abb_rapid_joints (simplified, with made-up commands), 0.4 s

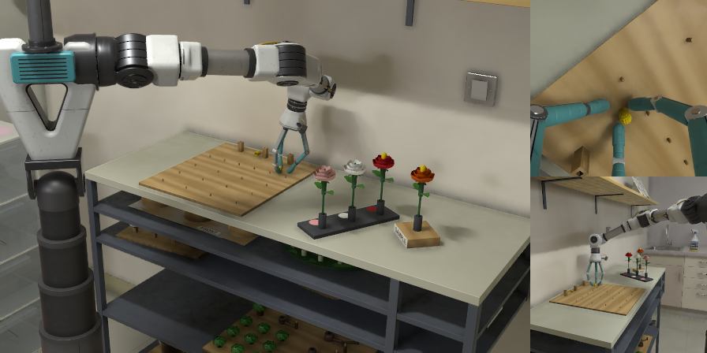R joints 45 87 -72 63 -68 66 81, 397 -659 24, 7 16 -98, 36 92 18, 27, tips 0 -19 199, 18 10 200, -18 10 200. Torso joints 441. Base. Camera -1778 -198 927, 91 -17 -39, -18 -98 1
MoveAbsJ [45.4,86.7,-72.4,63.3,-68.3,65.6,80.7], v10, fine, tool0;
g_MoveTo 27.5;
Set_thumb [0.0,-19.5,199.2];
Set_index [17.8,10.1,199.6];
Set_middle [-17.7,10.2,199.7];
Set_torso [441.5];
Set_base [0.0,0.0,0.0];

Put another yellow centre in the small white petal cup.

MoveAbsJ [47.1,86.6,-71.7,66.3,-75.4,66.6,86.7], v30, fine, tool0;
g_MoveTo 29.4;
Set_thumb [0.0,-21.7,200.1];
Set_index [18.2,10.0,199.6];
Set_middle [-18.3,10.2,199.9];
Set_base [0.1,-0.1,0.0];
